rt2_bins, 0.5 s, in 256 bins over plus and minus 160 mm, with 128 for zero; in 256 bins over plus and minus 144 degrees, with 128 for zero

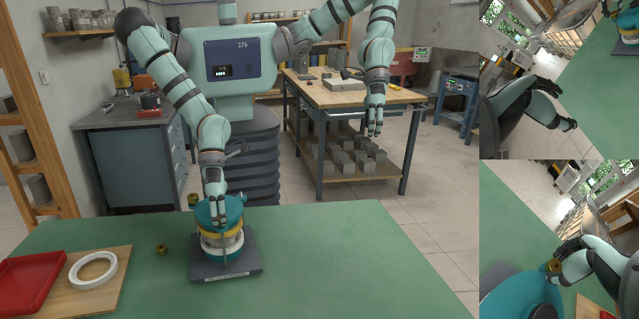R 537 -111 179, 1 1 -100, 98 -18 1, 31, tips 13 17 104, 20 60 105, 6 60 105. L 415 310 303, 0 0 -100, -94 33 0, 55, tips 13 -5 105, 20 -73 106, 5 -73 105. Base. Camera 1092 -128 574, -90 11 -42, 15 99 -7

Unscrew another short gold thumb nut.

0 127 128 128 128 128 72 157 128 128 128 128 128 128 128 128 128 128 128 128 128 128 128 78 128 128 128 128 128 128 128 128 128 128 128 128
